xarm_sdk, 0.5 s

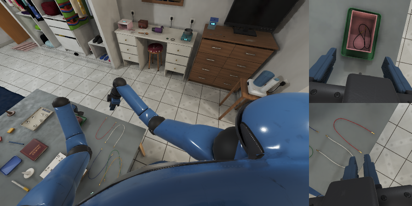R 585 127 202, 0 47 -88, 100 0 0, 16. L 651 433 146, 26 34 -90, 80 -60 0, 94. Base. Camera 99 -23 850, 54 -18 -82, -32 -95 0
right.set_servo_cartesian([585.3, 127.2, 202.4, 180.0, -28.4, 90.1])
right.set_gripper_position(145)
left.set_servo_cartesian([650.9, 432.8, 146.3, 179.9, -25.5, 52.9])
left.set_gripper_position(846)
base.move(0.0, 0.0, 0.0)

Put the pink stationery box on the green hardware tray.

finish()
